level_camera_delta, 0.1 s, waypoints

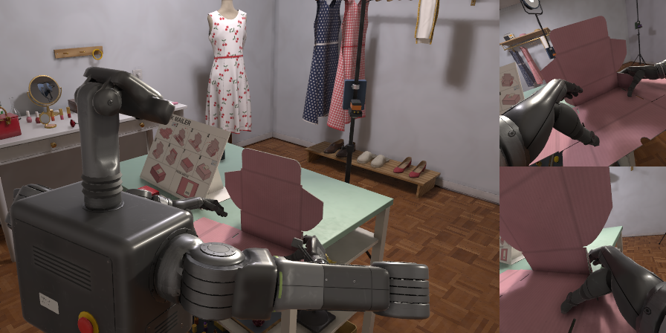R 126 693 1051, -54 53 65, 60 -30 74, 96, tips 25 -14 122, 21 95 126, 4 104 125, -12 105 122, -28 102 104. L -115 614 1059, 58 81 2, -61 45 -65, 96, tips 15 10 123, 21 -104 125, 4 -104 126, -12 -104 122, -28 -102 103. Base. Camera 1516, 0 37 93, 100 0 0

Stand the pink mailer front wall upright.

R499510498500499497487t478501498i500496501m500500500r500500500l500501499 L507505453528499497500t500501500i500500500m500500500r500500500l499498500 B500500500
